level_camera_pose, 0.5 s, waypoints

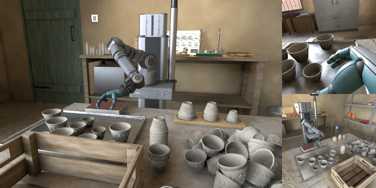R -172 290 887, -31 60 -73, -92 0 39, 65, tips 13 0 105, 18 78 105, 3 78 106. Base. Camera 379, 0 25 97, 100 0 0
R457573472469560427408500539065t500500500i500500500m500500500 B500500500

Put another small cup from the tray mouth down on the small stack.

R446579471449547428418500558066i500501500
